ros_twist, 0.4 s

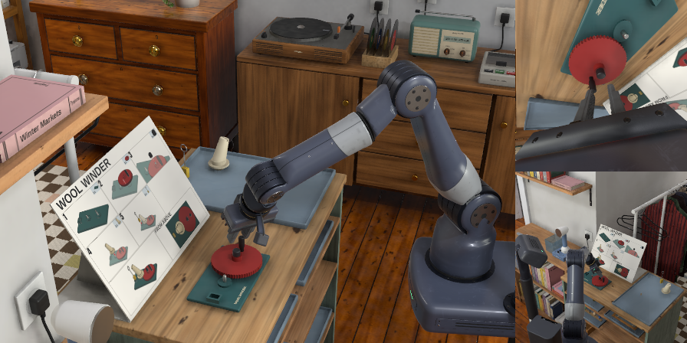R 580 114 88, 32 -38 -87, 80 59 4, 27. Base. Camera 389 1437 1039, 10 -86 -51, -99 -11 -1

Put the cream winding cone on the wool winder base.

twist: {linear: {x: 0.044, y: -0.204, z: 0.067}, angular: {x: 0.61, y: -0.42, z: -0.26}}
gripper: {position: 0.027}
cmd_vel: {linear: {x: 0.000, y: 0.000}, angular: {z: 0.000}}
